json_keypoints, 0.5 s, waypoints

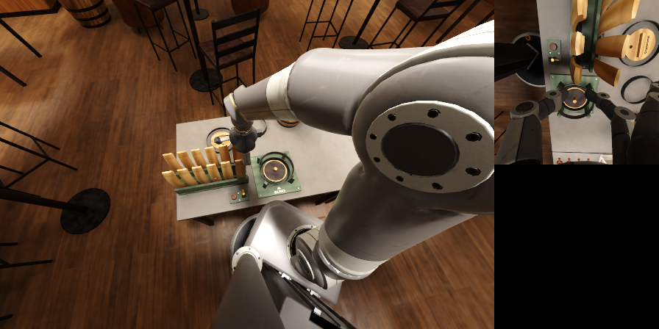R 283 354 298, 0 0 -100, 78 62 0, 29, tips 0 -27 176, 30 125 157, 0 25 178, -30 124 157. Base. Camera -7 185 917, 37 20 -91, 47 -88 0
{"arm": {"points": [282.3, 353.6, 417.9, 263.7, 338.5, 297.9, 301.7, 368.8, 298.0], "thumb": [0.0, -26.9, 175.8], "index": [30.3, 125.0, 156.8], "middle": [0.0, 25.0, 178.2], "ring": [-30.3, 124.2, 156.9]}, "base": [0.0, 0.0, 0.000]}

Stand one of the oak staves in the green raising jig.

{"arm": {"points": [268.1, 371.6, 418.5, 249.3, 356.6, 298.5, 287.3, 387.0, 298.6], "thumb": [0.0, -26.7, 175.6], "index": [30.3, 124.3, 157.2], "middle": [0.0, 25.2, 178.4], "ring": [-30.3, 124.3, 156.8]}, "base": [-0.2, 0.0, 0.000]}
